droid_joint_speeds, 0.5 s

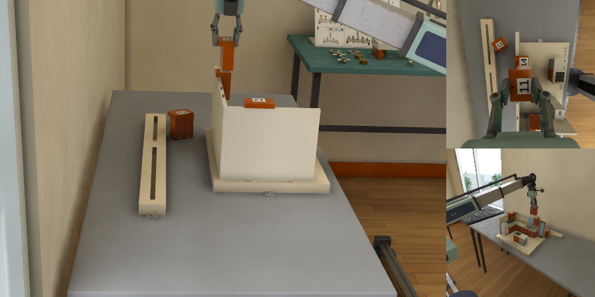R joints 18 108 156 156 -15 -102 65, 751 -287 291, 2 -26 -96, -100 -5 0, 40. Torso joints 662. Camera 896 1551 717, -8 -93 -37, -100 6 5

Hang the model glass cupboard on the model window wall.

[-0.18, -0.11, -0.034, -0.034, -0.02, 0.04, 0.25, 0.68, 0.000]
